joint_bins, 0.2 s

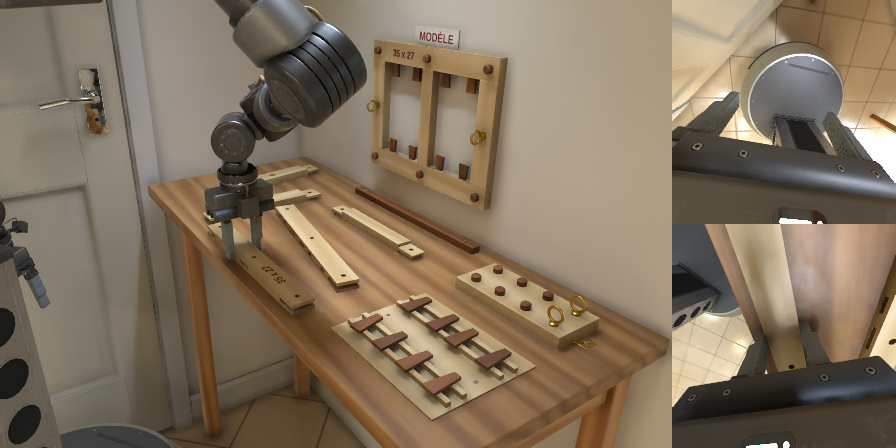R joints -5 50 -42 114 -63 -55 60, 209 -334 815, 0 0 -100, 80 -60 0, 40. L joints -30 -4 -3 78 -4 -42 3, 140 172 639, 11 -15 -98, 0 -99 15, 110. Torso joints 930. Base. Camera -589 -812 1270, 86 32 -41, 35 -94 0

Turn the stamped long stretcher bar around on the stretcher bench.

128 128 128 128 128 128 128 129 128 128 128 128 128 128 128 255 128 128 128 128
